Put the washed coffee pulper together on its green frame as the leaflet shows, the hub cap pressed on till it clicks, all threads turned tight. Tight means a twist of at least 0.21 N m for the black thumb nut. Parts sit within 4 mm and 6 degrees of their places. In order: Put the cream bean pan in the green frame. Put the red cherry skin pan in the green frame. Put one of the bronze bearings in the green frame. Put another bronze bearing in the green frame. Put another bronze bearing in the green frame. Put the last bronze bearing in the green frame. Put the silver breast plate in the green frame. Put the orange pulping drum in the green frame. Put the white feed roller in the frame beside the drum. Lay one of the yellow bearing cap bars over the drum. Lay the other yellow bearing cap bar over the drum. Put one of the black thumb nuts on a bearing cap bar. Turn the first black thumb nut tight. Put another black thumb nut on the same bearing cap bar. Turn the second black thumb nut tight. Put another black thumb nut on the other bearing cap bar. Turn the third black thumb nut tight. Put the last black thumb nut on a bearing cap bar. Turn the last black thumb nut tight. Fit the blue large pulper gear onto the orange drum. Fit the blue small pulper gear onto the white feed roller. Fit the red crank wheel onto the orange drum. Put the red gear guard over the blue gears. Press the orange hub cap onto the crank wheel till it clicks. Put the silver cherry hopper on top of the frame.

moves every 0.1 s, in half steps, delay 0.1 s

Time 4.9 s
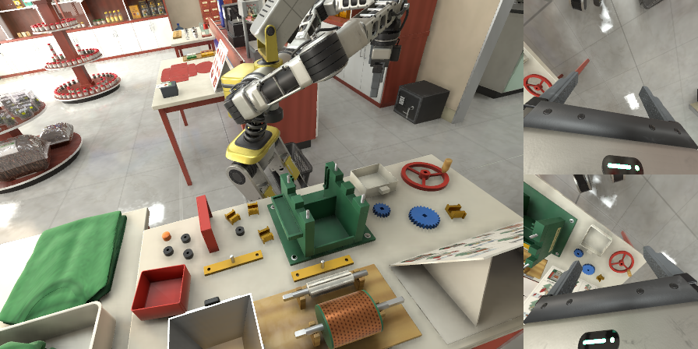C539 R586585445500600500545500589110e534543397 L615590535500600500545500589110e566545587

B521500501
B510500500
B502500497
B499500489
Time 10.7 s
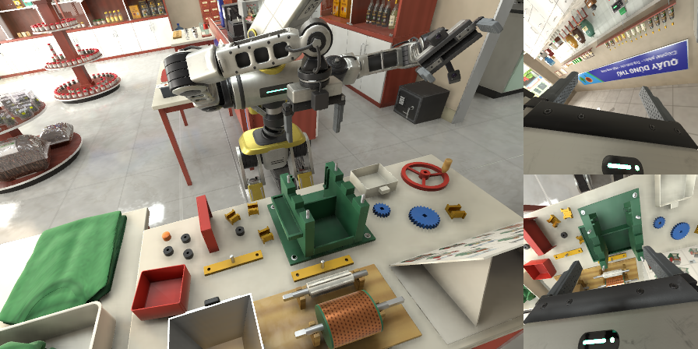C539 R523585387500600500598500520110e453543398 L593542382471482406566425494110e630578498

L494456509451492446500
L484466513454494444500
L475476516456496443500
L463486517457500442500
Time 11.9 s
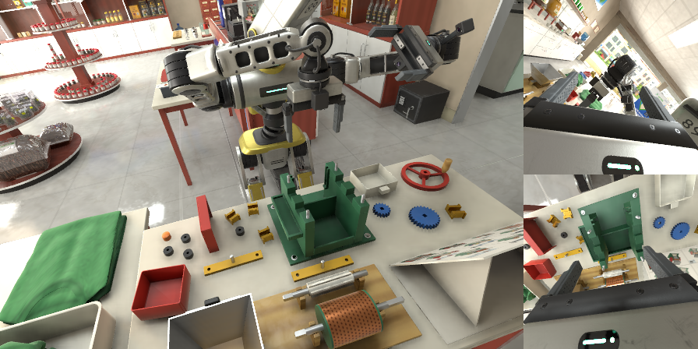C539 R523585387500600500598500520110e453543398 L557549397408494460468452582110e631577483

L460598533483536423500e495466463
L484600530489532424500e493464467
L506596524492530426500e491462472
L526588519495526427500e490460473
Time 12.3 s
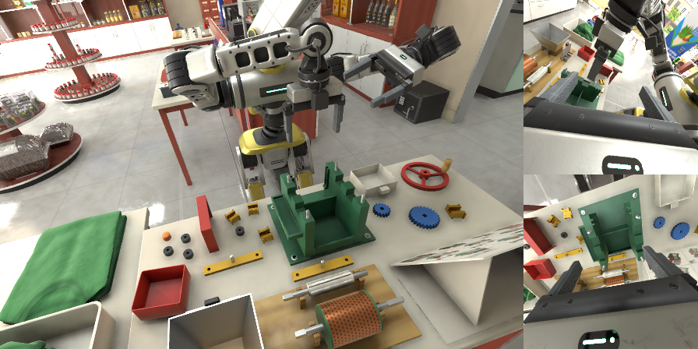C539 R523585387500600500598500520110e453543398 L552568403410538480470476592110e630571477

L545576514497520430500e489460479
L557564511500516433500e487460484
L566550510502512437500e487462487
L571534506505508442500e488464489
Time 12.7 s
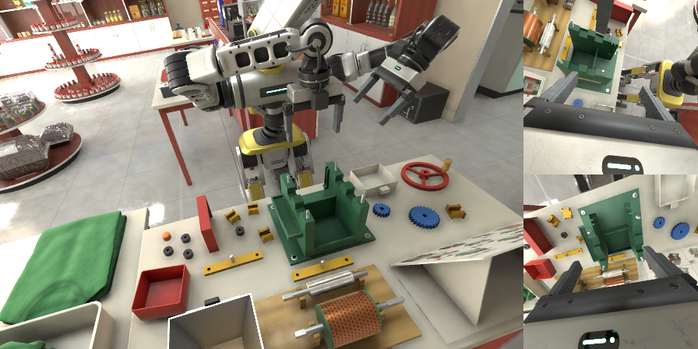C539 R523585387500600500598500520110e453543398 L565585406443582492476493597110e627561473

L571522506506506446500e487464492
L569514507504504452500e488468496
L565506508505500456500e490474499
L558498508505500463500e490476499
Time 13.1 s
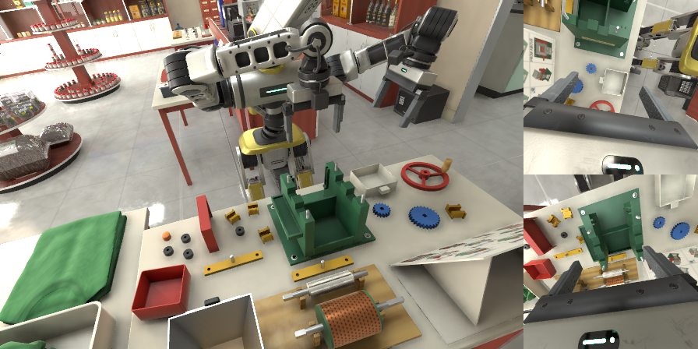C539 R523585387500600500598500520110e453543398 L580588408477597497477498597110e625554472

L548494507504500469500e490478499
L539494505504498473500e493482500
L531494504504498481500e493484500
L521494503503498486500
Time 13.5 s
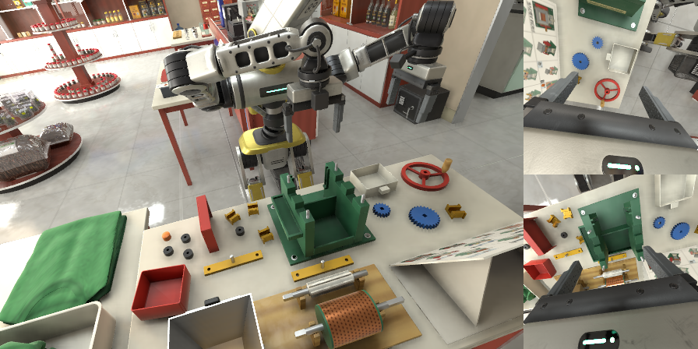C539 R523585387500600500598500520110e453543398 L589587409495600499476500597110e623551472

L511496502
hold
L503500501499500498500
hold
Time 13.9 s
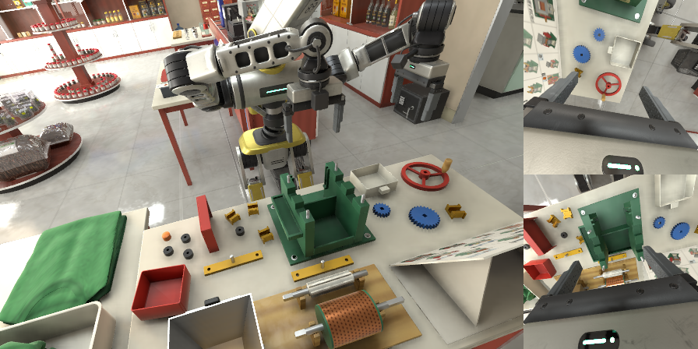C539 R523585387500600500598500520110e453543398 L591586410500600500475500597110e623549472

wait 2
R502500499
R505502492496498498500
R509502485490494495500
R514502477484492494500
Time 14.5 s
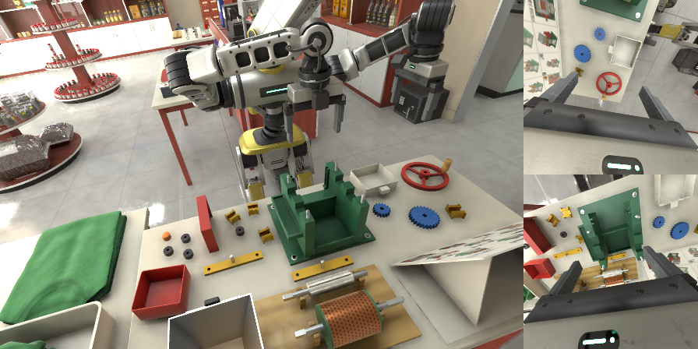C539 R524585387501600499598500521110e453543398 L591586410500600500475500597110e623549472

R519500471477490491500
R525500465472486490500e496490505
R529496457468480487500e495488508
R533490452464476488500e495488508
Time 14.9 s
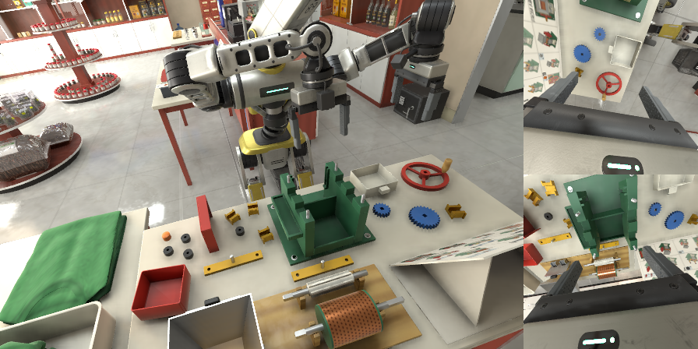C539 R529585379509598480595497531110e452541399 L591586410500600500476500597110e623549472

R537482447456472488500e494490506
R543472448451466487500e493488507
R548462449446460487500e491488508
R553452453441454491500e491486508
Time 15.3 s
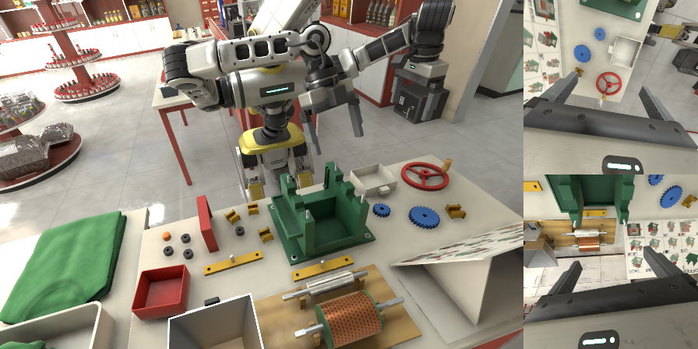C539 R536582369523587456587502550110e452539400 L591586410500600500475500597110e623549472

R557440463436448494500e489486509
R558430476433444496500e485486510
R557422489430440498500e480488510
R553418504426438500500e477488508
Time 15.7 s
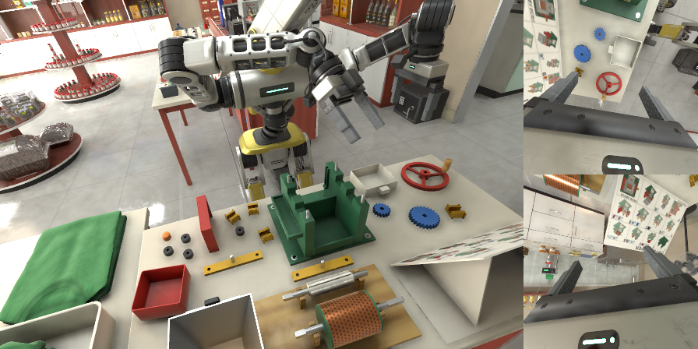C539 R548569361549559435563527573110e449537402 L591586410500600500476500597110e623549472

R546416520423436503500e472490509
R538418533421436506500e469492508
R525426541418438510500e467494507
R511436550418440513500e462496508
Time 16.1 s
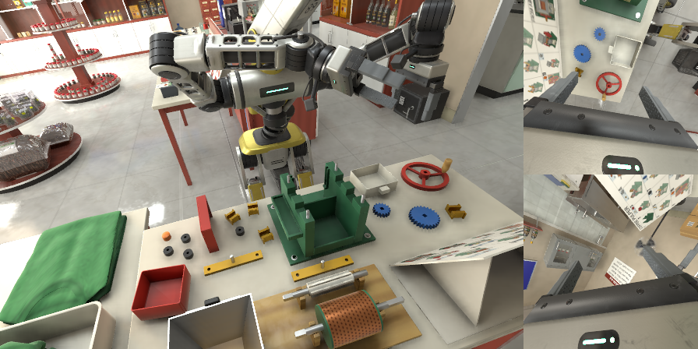C539 R559549366582520446522576561110e442533405 L591586410500600500475500597110e623549472

R498450556417442516500e459498507
R486468559417444519500e458500508
R473488561416446521500
R459510558417448526500
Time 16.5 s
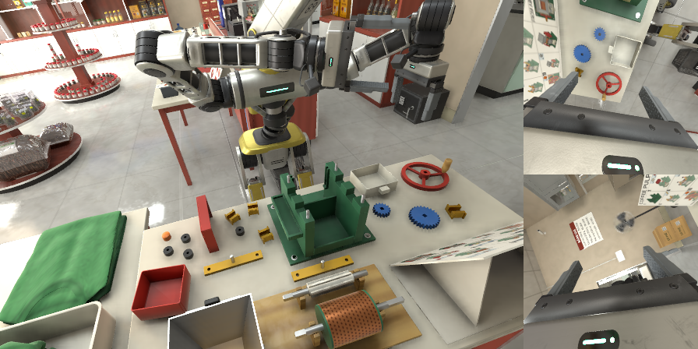C539 R559540377596507474496599513110e435533407 L591586410500600500475500597110e623549472

R447530551419448529500
R436550542422450534500e459506510
R426564529427452538500e461508509
R417576519431454540500
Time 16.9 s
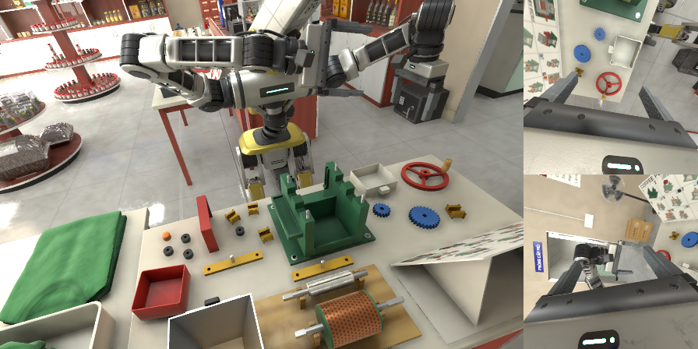C539 R545548389596527507482579442110e423534410 L591586410500600500475500597110e623549472

R406580506436456542500
R397582496441458545500
R389580487448460548500e467508512
R384574480455464548500e469512511
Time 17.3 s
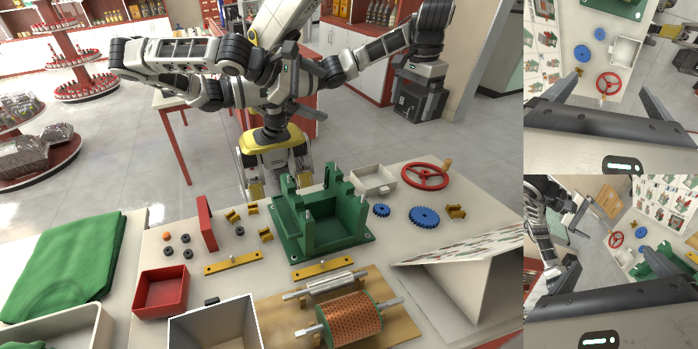C539 R527563390581557515487542410110e417535412 L591586410500600500475500597110e623549472

R381566475462468548500e472510511
R383556474468470547500
R384546473475474545500
R390538474479478545500
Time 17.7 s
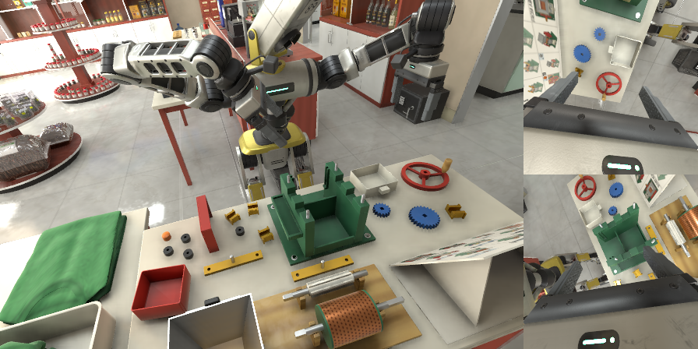C539 R501578384552585510503510401110e410538415 L591586410500600500475500597110e623549472

R396528477484480541500
R403520480486484538500
R414514482490488533500e484510505
R427510488493490529500e487512502
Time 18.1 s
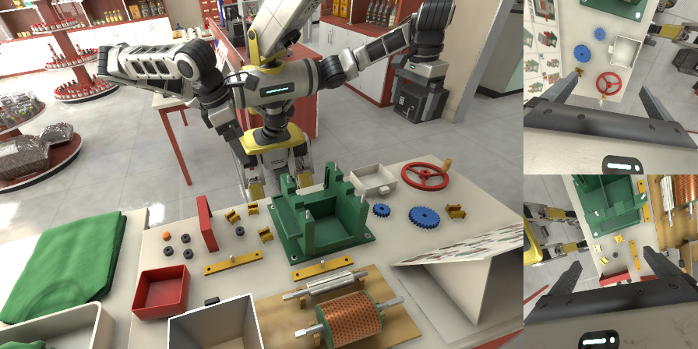C539 R475585379519598503518499402110e404540418 L591586410500600500475500597110e623549472

R439506490495492525500
R452502493498494518500
R465502494499496513500
R479502497499498510500
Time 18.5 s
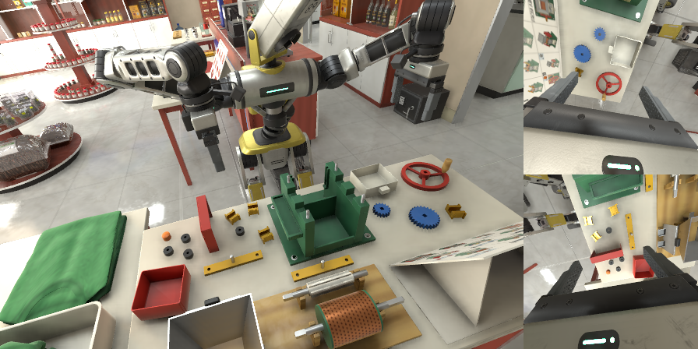C539 R462586377503600500524500403110e402541418 L591586410500600500475500597110e623549472

R490500499
hold
hold
hold
